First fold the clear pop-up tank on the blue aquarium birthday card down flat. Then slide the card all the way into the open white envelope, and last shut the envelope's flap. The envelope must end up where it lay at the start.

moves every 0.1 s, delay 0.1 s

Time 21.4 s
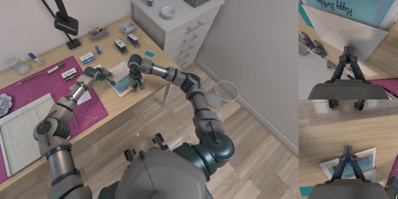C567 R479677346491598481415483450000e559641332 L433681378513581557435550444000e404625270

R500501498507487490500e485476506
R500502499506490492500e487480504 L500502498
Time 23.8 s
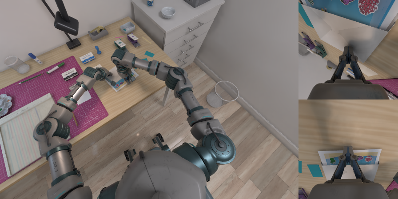C567 R466678362508599491425500434000e536627332 L433680378513581557435550444000e404625270

R497504503
R499503501
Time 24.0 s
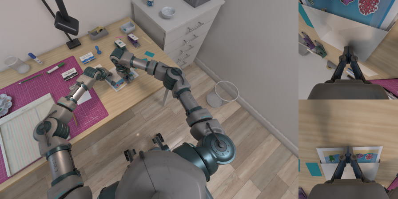C567 R465679363508599491425500434000e534627332 L433680378513581557435550444000e404625270

R497500503
R492500508
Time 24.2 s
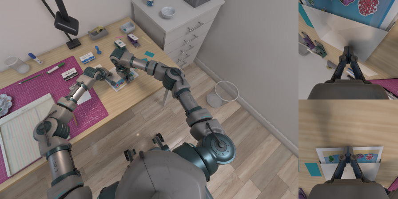C567 R465679364508599491425500434000e533627332 L433680378513581557435550444000e404625270

R488501513
R486501515
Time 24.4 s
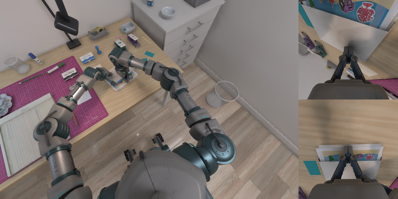C567 R463679366508599491425500434000e530626331 L433680378513581557435550444000e404625270

R487500514
R492495508
